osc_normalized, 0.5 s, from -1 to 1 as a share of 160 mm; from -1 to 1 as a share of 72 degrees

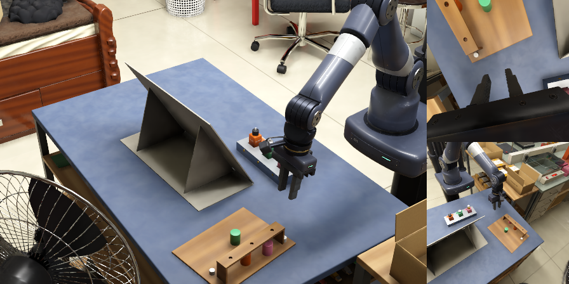R 589 100 113, 13 -2 -99, -5 -100 1, 31. Base. Camera 1508 997 1150, -50 -65 -57, -79 61 -1

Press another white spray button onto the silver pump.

[0.233, 0.273, -0.302, 0.006, 0.034, 0.089, 0.44, 0.000, 0.000, 0.000]
